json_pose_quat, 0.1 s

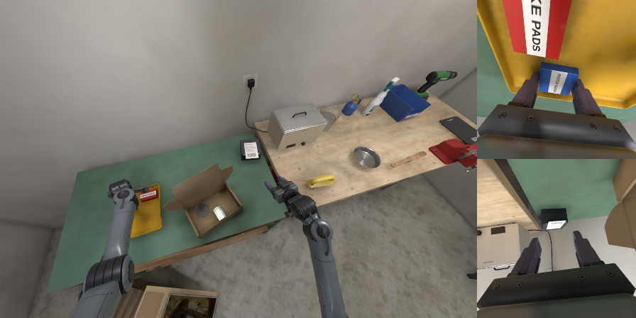R 495 -215 187, 78 20 -59, -24 97 0, 58. L 538 526 24, -5 34 -94, -99 -15 0, 59. Base. Camera 227 -10 875, 51 -8 -86, -15 -99 0
{"right": {"position": [0.495, -0.215, 0.187], "rotation": [0.450, -0.111, 0.885, 0.055], "gripper": 0.058}, "left": {"position": [0.538, 0.526, 0.024], "rotation": [0.113, -0.746, 0.644, 0.129], "gripper": 0.059}, "base": [0.000, 0.000, 0.000]}

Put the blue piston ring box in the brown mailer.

{"left": {"gripper": 0.053}}
